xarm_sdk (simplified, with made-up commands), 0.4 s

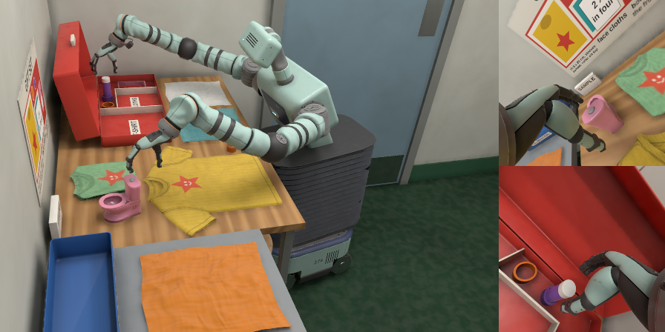R 748 -406 913, 0 1 -100, 99 -17 0, 62, tips 13 2 105, 18 77 106, 4 77 105. L 798 322 926, 14 2 -99, -99 -8 -14, 72, tips 13 3 105, 17 -82 105, 4 -81 105. Base. Camera 1082 1424 1671, -41 -73 -55, -89 44 7
right.set_servo_cartesian([748.4, -405.9, 913.4, -179.9, -0.4, 80.5])
right.set_gripper_position(656)
right.move_thumb(12.8, 2.2, 104.9)
right.move_index(18.0, 76.9, 105.7)
right.move_middle(3.8, 77.1, 105.4)
left.set_servo_cartesian([798.4, 321.6, 925.5, -172.1, 0.3, -85.2])
left.set_gripper_position(760)
left.move_thumb(12.9, 3.3, 104.8)
left.move_index(17.4, -81.6, 105.4)
left.move_middle(3.6, -81.3, 105.3)
base.move(0.0, 0.0, 0.0)

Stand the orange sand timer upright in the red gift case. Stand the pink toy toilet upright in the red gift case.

right.set_servo_cartesian([730.0, -371.3, 931.1, -179.7, -0.3, 90.0])
right.set_gripper_position(682)
right.move_thumb(12.9, 1.2, 104.9)
right.move_index(17.9, 78.0, 105.7)
right.move_middle(3.8, 77.8, 105.4)
left.set_servo_cartesian([802.5, 321.7, 923.4, -172.1, 0.3, -85.2])
left.set_gripper_position(763)
left.move_thumb(12.5, 3.3, 104.7)
left.move_index(17.4, -82.3, 106.1)
left.move_middle(3.5, -81.4, 105.2)
